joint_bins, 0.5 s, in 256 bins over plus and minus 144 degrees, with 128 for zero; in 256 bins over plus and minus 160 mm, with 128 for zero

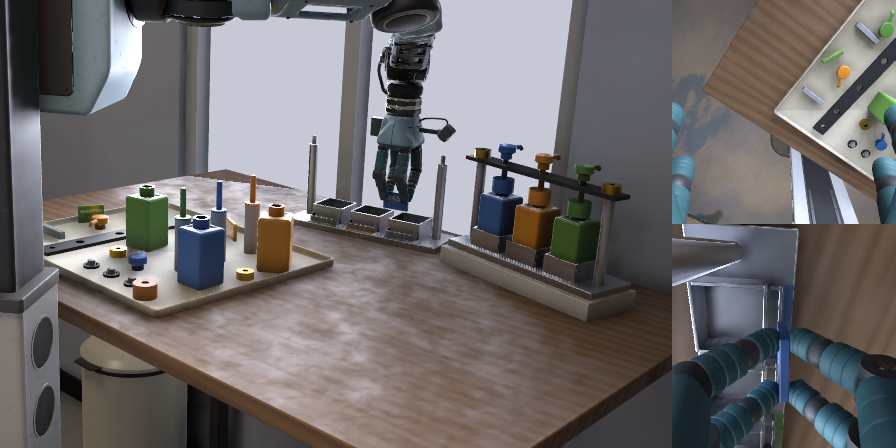R joints 94 62 -121 68 -77 66 23, 503 -477 92, -1 0 -100, -94 33 1, 1, tips 19 -8 131, 19 9 131, -19 9 131, -19 -9 131. L joints 114 38 -96 95 -71 97 -33, 472 143 355, 0 0 -100, 0 -100 0, 112, tips 19 66 131, 19 -66 131, -19 -66 131, -19 66 131. Torso joints 746. Base. Camera -1052 -500 478, 96 8 -28, 9 -99 6

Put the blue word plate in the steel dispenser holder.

128 128 128 127 128 128 128 0 128 128 128 128 128 128 128 128 128 128 128 128 128 128 128 128 128 128 128 255 128 128 128 128 128 128 128 128 128 128 128 128 128 128 128 128
